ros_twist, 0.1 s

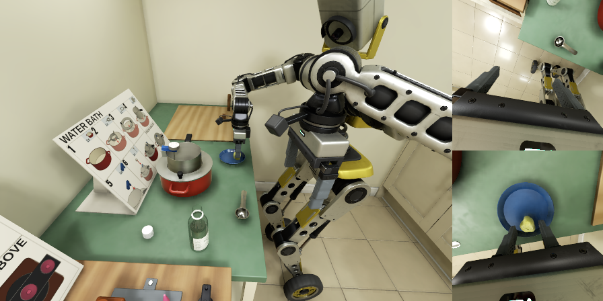R 340 -83 40, 0 0 -100, -15 -99 0, 45. L 300 355 260, 0 0 -100, 0 -100 0, 110. Base. Camera 496 646 530, -12 -83 -55, -99 12 3

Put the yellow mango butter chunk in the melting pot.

right_twist: {linear: {x: 0.001, y: 0.000, z: -0.054}, angular: {x: 0.00, y: 0.00, z: 0.00}}
right_gripper: {position: 0.045}
left_twist: {linear: {x: 0.000, y: 0.000, z: 0.000}, angular: {x: 0.00, y: 0.00, z: 0.00}}
left_gripper: {position: 0.110}
cmd_vel: {linear: {x: 0.000, y: 0.000}, angular: {z: 0.00}}
